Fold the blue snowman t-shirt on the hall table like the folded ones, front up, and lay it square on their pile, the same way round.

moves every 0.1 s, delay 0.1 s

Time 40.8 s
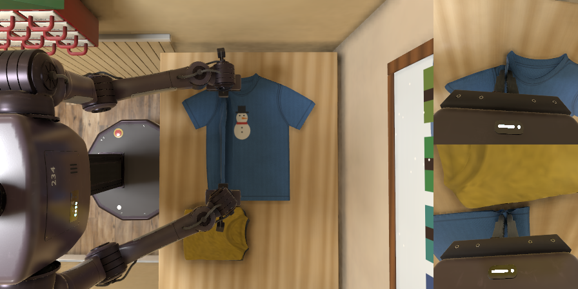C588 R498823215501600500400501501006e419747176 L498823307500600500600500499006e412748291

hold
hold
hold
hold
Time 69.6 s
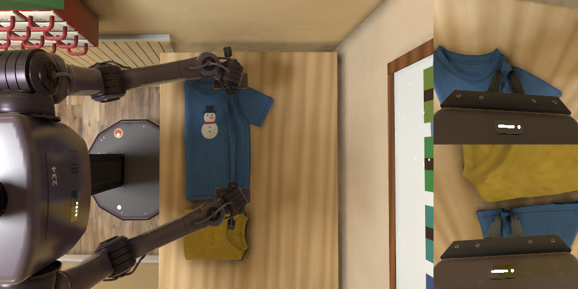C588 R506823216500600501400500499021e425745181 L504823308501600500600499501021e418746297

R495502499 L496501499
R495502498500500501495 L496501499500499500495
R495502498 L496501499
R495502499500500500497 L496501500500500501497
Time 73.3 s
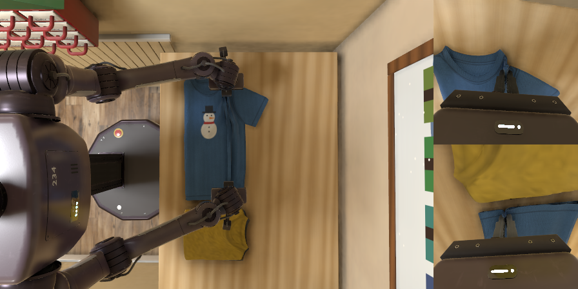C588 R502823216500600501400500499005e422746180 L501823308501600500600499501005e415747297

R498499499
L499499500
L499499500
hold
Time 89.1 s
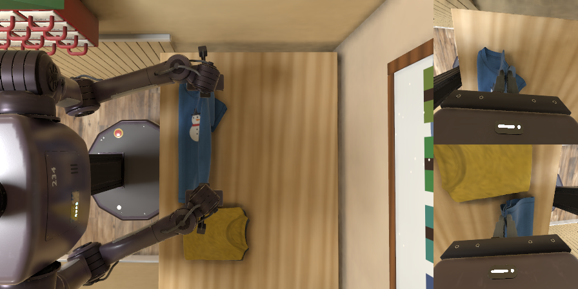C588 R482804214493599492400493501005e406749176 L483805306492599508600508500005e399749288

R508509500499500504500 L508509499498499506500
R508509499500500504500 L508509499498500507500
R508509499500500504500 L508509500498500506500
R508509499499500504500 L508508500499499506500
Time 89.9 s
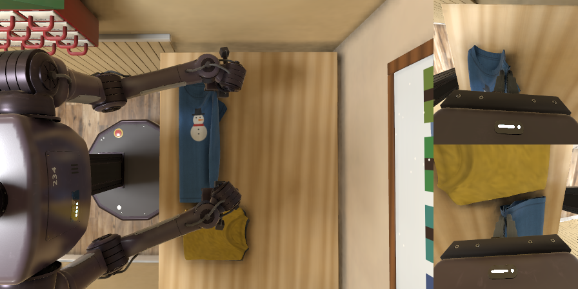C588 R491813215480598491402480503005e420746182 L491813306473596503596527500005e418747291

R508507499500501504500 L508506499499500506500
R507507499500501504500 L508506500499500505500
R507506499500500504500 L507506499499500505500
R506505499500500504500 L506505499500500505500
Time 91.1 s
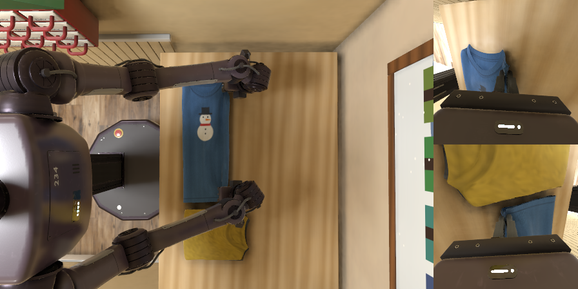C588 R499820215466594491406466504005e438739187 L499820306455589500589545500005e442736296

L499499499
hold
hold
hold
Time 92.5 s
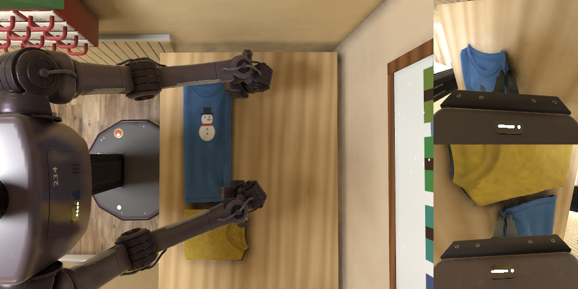C588 R501820215466594490406466504005e441737188 L501820306455589500589545499005e444735297

hold
hold
hold
hold
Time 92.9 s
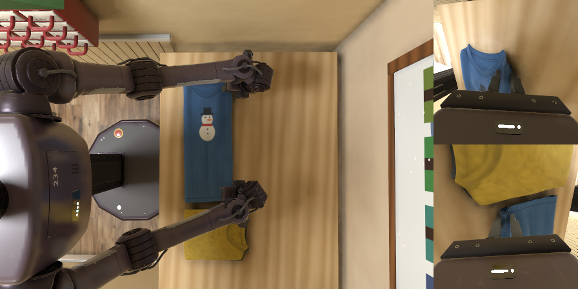C588 R501820215466594490406466504023e441737188 L501820306455589500589545499022e445735297

L499498499
R499498499
hold
R499498499 L499498499
R499498499 L499497499
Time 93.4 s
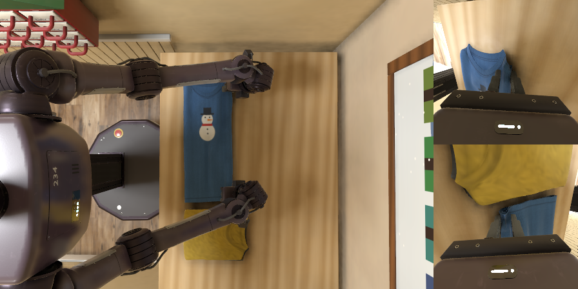C588 R501820214466594490406466504023e441737188 L502820306455589500589545499022e445734297

R500498499 L499497499
R502496499501500498500 L502496499500500497500
R505493499502500496500 L505493499500500494500
R506492499502500495500 L506492499500500493500
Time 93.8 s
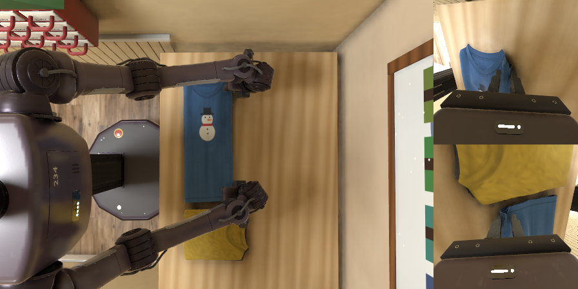C588 R503818214469595492405469504023e440738187 L503819306459591500591541499022e443736297

R507492499502500495500 L506492499500500493500
R507493499501500495500 L507492499500500493500
R507493499501499495500 L507492499500500493500
R507493499502499495500 L507492499500500493500
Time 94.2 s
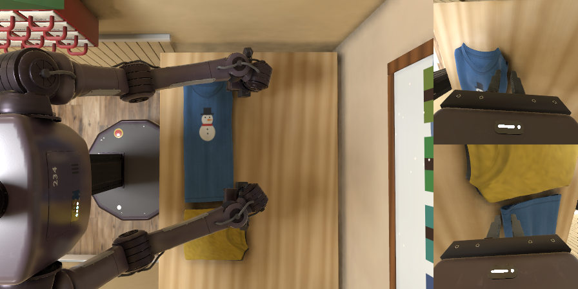C588 R506816215475597493403475503023e439739186 L506816306468595500595532499022e439738296

R506493499502499495508 L506492499500499494509
R504494499501497496500 L502490497501495495500
R502496499501495497517 L498488495501492497517
R501496499501494498500 L496487493501490498500
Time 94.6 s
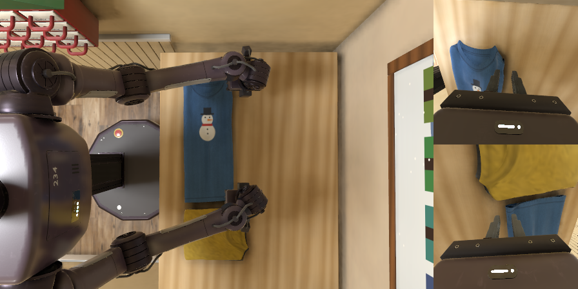C588 R509813214482598494402482499032e437740185 L508812305476597499597524504033e436740295

R500496499501493498508 L496487493501489497509
R501495499501493498500 L495489491501490497500
R500495499501493498509 L494492490501490498508
R500495499501494498500 L493494489501490498500
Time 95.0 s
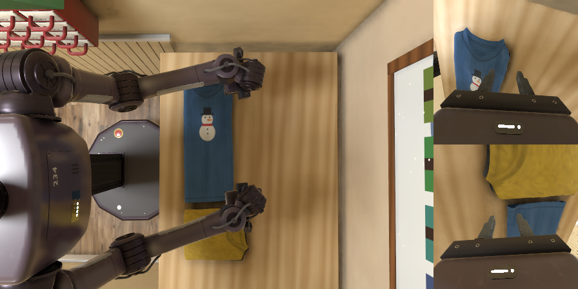C588 R510812214485599494402485489054e436741184 L507807302480598497596520520055e430743290

R500495499501494499500 L492496489501490497500
R500495500501493499500 L491497489501489497500
R501495500501493498500 L491497487501490498500
R500495499501493498500 L490497487501490498500
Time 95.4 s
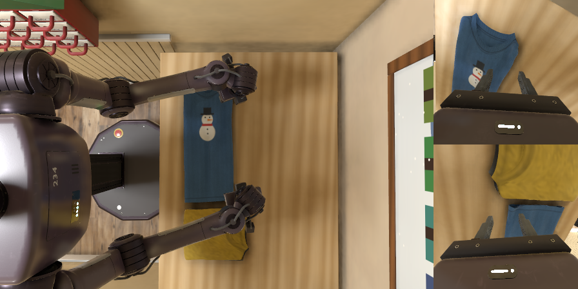C588 R510810215488599494403487478056e435741183 L504806297485599496592516536056e424745287

R499495500501493498500 L488497487501490497500
R499495500501494498500 L486497486501490497500
R499495500501494498500 L485497485500490498500
R499496500501493498500 L485498485500489498500
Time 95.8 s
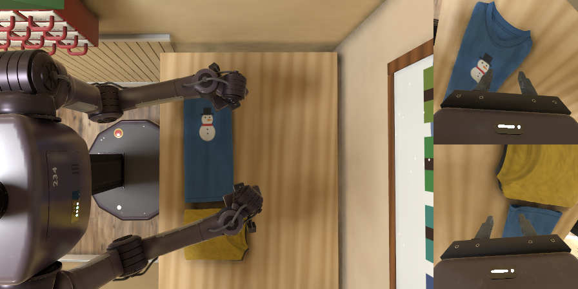C588 R510808215492600495406490468056e434742182 L499805291489599495586512550056e416747283

R499496500501493498500 L485499485501489497500
R498496500501494498500 L484499486501490497500
R498496501501494498500 L483498486501490498500
R498496502501493499500 L482498486501490498500
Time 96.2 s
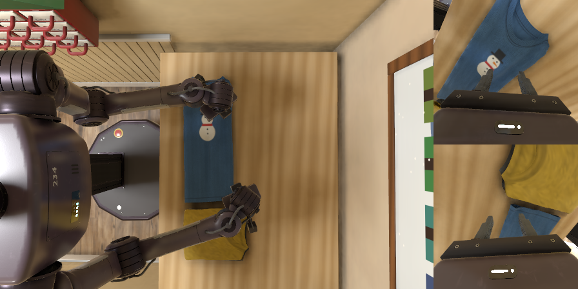C588 R510806215495600495409494459056e432742181 L492804285494600495577508563056e406748281

R497496502501493498500 L483499486501490497500
R497497502501493498500 L483500486501490497500
R496498502500493498500 L483499486501490498500
R497497503501494498500 L484499487500490498500
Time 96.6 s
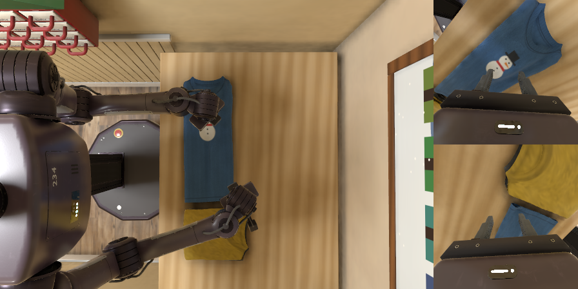C588 R509805216498600496414497449056e431743181 L485804279499600496566504575056e396748282

R497497502501494499500 L484499488500490497500
R497497502501493498500 L485500489501489497500
R497498502501494498500 L487500491501490498500
R498499501500496499500 L493499495
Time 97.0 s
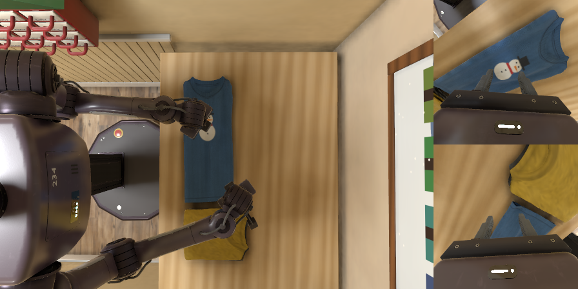C588 R508804217502600497420500441056e429744180 L478804274504600497553500585056e387747285

L497499498500499499500
R499500499500500500500
hold
hold
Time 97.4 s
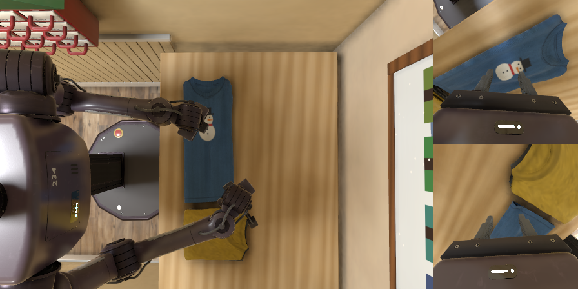C588 R508804217502600497421500439056e429744180 L477804273505600497551500586056e384747287

hold
R499499500 L499500500
L500500500
hold
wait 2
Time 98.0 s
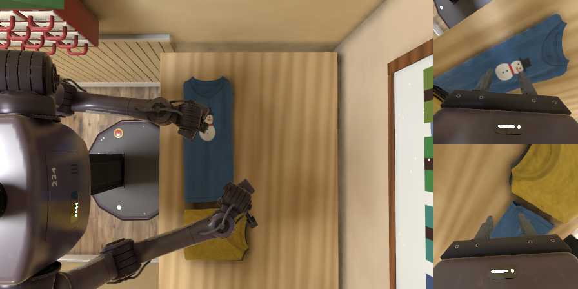C588 R508804217502600497421500439056e429744180 L477804273505600497551500586056e385747287

R499499499
B500500501
R499499498500501500500 L500499499 B500499502
R499499497 L501499498 B500499504
R498500496500501500500 L501500497500501500500 B500499505
R498500495500501500500 L501500497 B500499506
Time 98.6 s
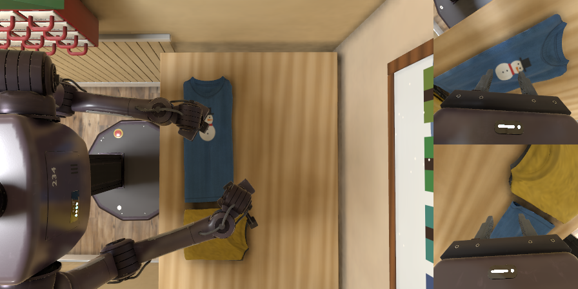C588 R508804217502600497421500439056e429744180 L477804273505600497550500586056e385747287

R499499495500502500500 L501499497500502500500 B500498507
R499499495 L502499497 B500498509
R498499494500502500500 L502499496500502500500 B500498510
R498499492500502500500 L502500495500502500500 B500497511
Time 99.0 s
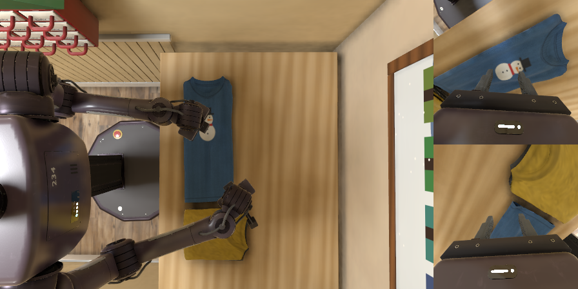C588 R508804217502600497421500439056e429744179 L478804273505600497551500586056e385747286

R498499492500502500500 L503500494500503500500 B500497512
R498500491500503500500 L503499494500503500500 B500497513
R498500491500503500500 L504499494500503500500 B500497514
R498499491500503500500 L504499494500503500500 B499496515
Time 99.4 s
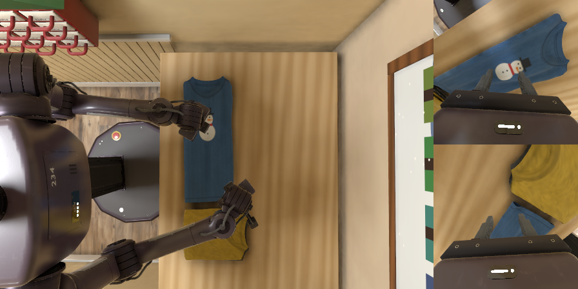C588 R508804217502600497421500439056e430745179 L478804273504600497551500586056e385747285

R498499490500503500500 L504499493500503500500 B499496516
R497499489500503499500 L504499492500503500500 B500496517
R497500489500504500500 L504499492500504500500 B500496518
R498500488500504500500 L505500493500504500500 B500496519
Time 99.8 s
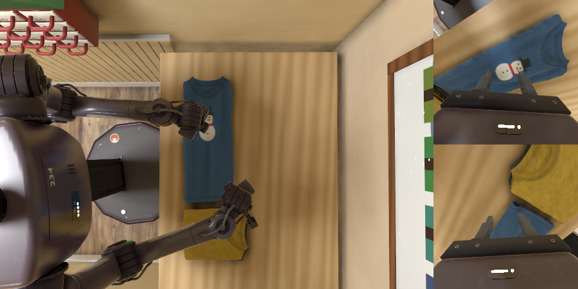C588 R508804217502600497421500439056e430746178 L477804273504600497551500586056e385748283

R498499488500504500500 L506500492500504499500 B500496520
R497499487500504500500 L506499491500504499500 B500495521
R497499487500504500500 L505499492500504500500 B500495521
R497499486500504500500 L505499491500504500500 B500495521
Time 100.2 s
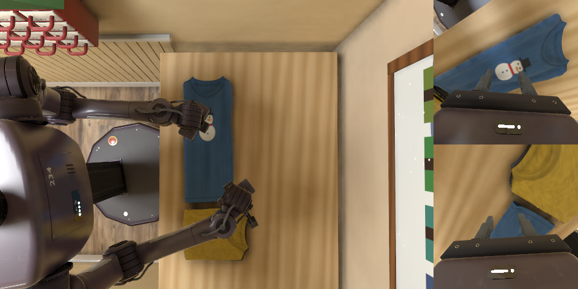C588 R508804217502600498421500439056e430747177 L478804273505600497551500586056e384748281

R497500486500505500500 L506499490500504500500 B500495522
R497500486500505500500 L506500491500505500500 B499495523
R497499486500504500500 L506500491500505500500 B499495523
R497499486500504500500 L506499490500504500500 B500494523
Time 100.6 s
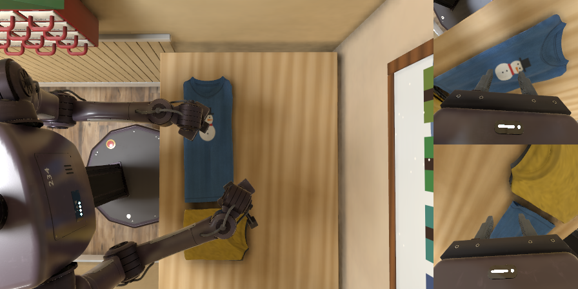C588 R508804217502600498420500439056e431747177 L477804273504600498551500586056e384749279

R497499485500505500500 L506499490500504500500 B500494524
R497500485500505500500 L507499490500505500500 B500494524
R497500485500505500500 L507499490500505499500 B500495524
R497499485500505499500 L506499490500505499500 B500495524
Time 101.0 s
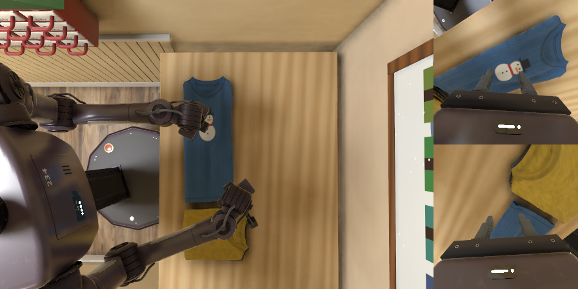C588 R508804217502600498421500439056e431748176 L477804273504600498551500586056e384749276

R496499485500505500500 L506500491500505500500 B500494525
R497499485500505500500 L506499490499505500500 B500494525
R497500485500505500500 L507499489500505500500 B499494524
R497499485499504500500 L507500490500505500500 B499495524
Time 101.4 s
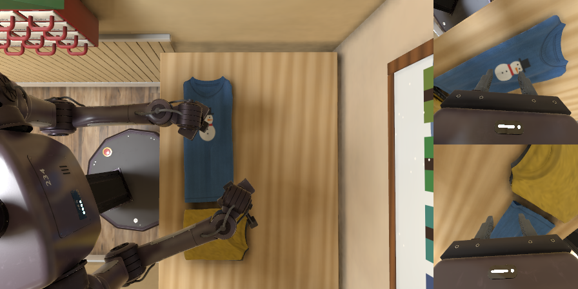C588 R508804218502600498421500439056e431748175 L477804274504600497551500586056e384749273

R497499485499504500500 L506499491500504500500 B500495524
R497499486500505500500 L506499491500504500500 B500494523
R497499487500505500500 L507499491500505500500 B500494523
R497500486500504500500 L506500490500505500500 B500495523
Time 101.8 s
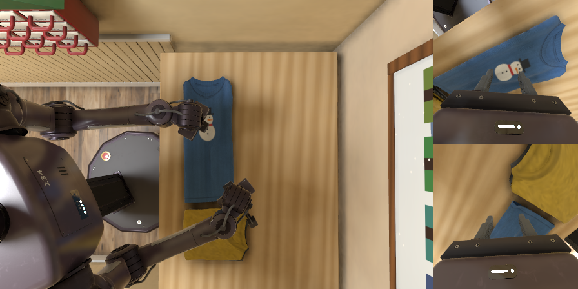C588 R508804218502600498421500439056e432749174 L477804274504600498550500586056e385748270

R497500486500504500500 L506499490500504499500 B500495523
R497499487500504500500 L505499492500504499500 B500495522
R497499487500505500500 L505500492500505500500 B500495521
R497499487500504499500 L505500491500504500500 B500495521
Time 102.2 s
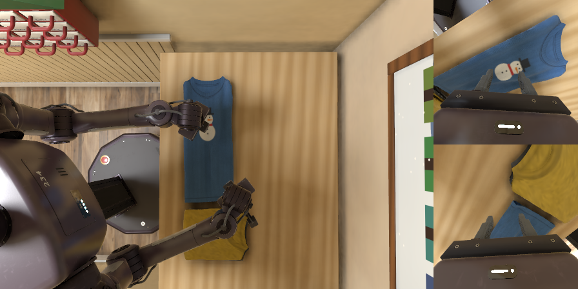C588 R508804218502600498421500439056e432749174 L477804274505600498550500586056e384748269

R497500487500504500500 L505499492500504500500 B499495520
R498499488500504500500 L505499492499504500500 B499496519
R497499489500504500500 L505499492499504500500 B500496519
R497499489499503500500 L504499494500503499500 B500496518
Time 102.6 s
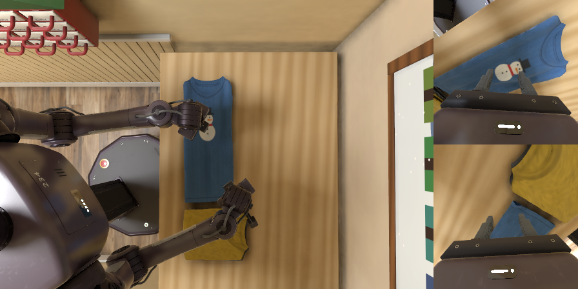C588 R508804218502600498421500439056e432748174 L477804273504600497551501586056e385747265

R498499491499503500500 L504500494500503499500 B500496517
R498499490500503500500 L504499494500503500500 B500496516
R497500491500503500500 L504499494500503500500 B500496515
R497500491500503500500 L503499494500503500500 B500497514
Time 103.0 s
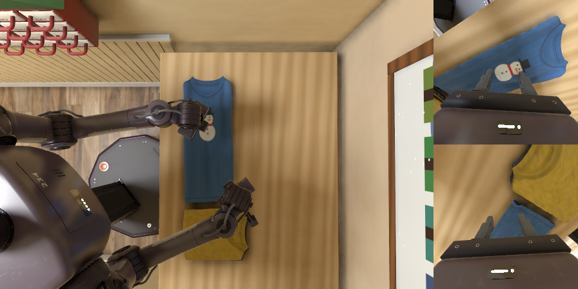C588 R508804218502600498421500439056e433748173 L477804274504600497550500586056e385747264

R498499492500503499500 L502499494500503500500 B500497513
R498499493500502499500 L502499495 B500497511
R498499494500502500500 L502500496500502500500 B500498510
R498499494500502500500 L502499497500502500500 B500498510
